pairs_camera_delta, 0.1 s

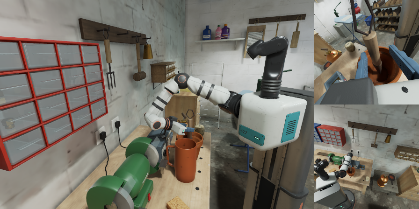R 161 123 938, 84 15 51, 47 25 -85, 56. Camera 612, -4 -95 -30

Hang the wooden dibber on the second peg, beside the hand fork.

position x=+18 y=+3 z=+7 rotation rx=-0.1 ry=+0.1 rz=+0.1
